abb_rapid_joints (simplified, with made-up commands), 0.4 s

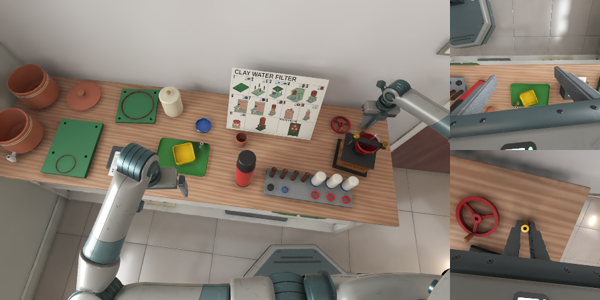R joints 77 30 -90 65 83 -79 40, 738 -258 715, 0 0 -100, -8 -100 0, 16. L joints -30 84 57 119 99 -116 27, 363 563 994, 0 0 -100, 0 100 0, 128. Torso joints 613. Base. Camera 140 375 1827, 40 0 -92, -1 -100 0
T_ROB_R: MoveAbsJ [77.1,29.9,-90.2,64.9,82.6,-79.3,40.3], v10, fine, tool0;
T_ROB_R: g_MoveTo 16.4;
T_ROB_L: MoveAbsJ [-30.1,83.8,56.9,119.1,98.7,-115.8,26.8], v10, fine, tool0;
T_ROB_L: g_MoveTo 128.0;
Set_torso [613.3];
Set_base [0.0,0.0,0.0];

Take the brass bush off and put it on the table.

T_ROB_R: MoveAbsJ [77.1,29.9,-90.2,64.8,82.5,-79.2,40.3], v10, fine, tool0;
T_ROB_R: g_MoveTo 28.4;
Set_base [0.0,0.1,0.0];
